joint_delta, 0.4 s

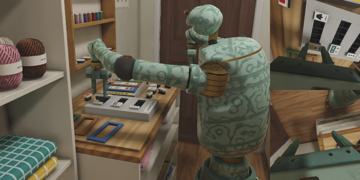R joints -66 62 100 129 151 -138 64, 261 -503 118, -1 0 -100, -1 100 0, 110. L joints 111 13 -89 62 135 -118 -1, 623 84 107, -1 0 -100, -100 0 1, 43. Torso joints 213. Base. Camera 74 1246 532, 29 -91 -31, -95 -30 0

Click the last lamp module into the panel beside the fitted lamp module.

L497496500493494501494490 B500500500
